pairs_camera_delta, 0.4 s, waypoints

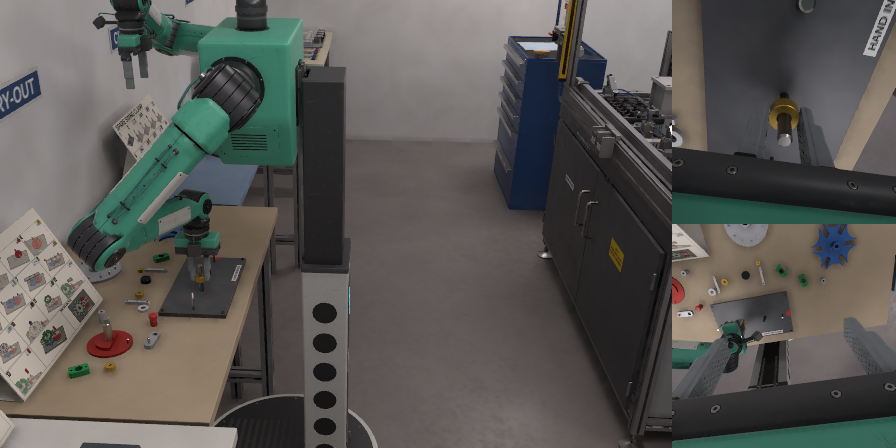R -529 -387 1898, -1 90 43, 5 -43 90, 110. L -364 138 1913, 0 91 42, 100 2 -5, 27. Base. Camera 1009, 1 -90 -43

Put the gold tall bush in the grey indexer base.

R: position x=+0 y=+0 z=-1 rotation rx=+0.0 ry=+0.0 rz=+0.1 | L: position x=+0 y=+29 z=+14 grip=-27 | base forward=+1 left=+0 turn_left=+0.0
